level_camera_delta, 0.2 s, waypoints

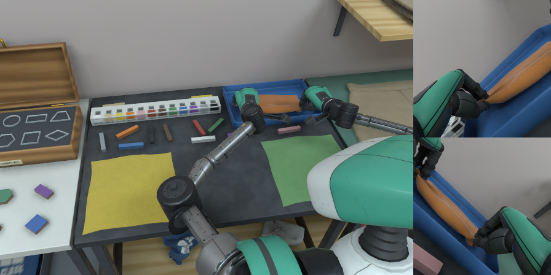R 349 752 898, -10 85 52, -32 -53 79, 0, tips 15 39 125, 21 50 125, 5 46 125, -12 47 122, -28 49 110. L 146 754 895, -9 83 54, -3 54 -84, 0, tips 15 -38 125, 22 -52 126, 4 -53 126, -12 -47 121, -28 -49 109. Base. Camera 1593, 1 72 70, 100 -1 0

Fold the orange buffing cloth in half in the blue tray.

R501507492500500500500t505539479i497477489m499492495r500500500l500500500 L500503495501500500500t505461479i496523488m501512493r500500500l500500500
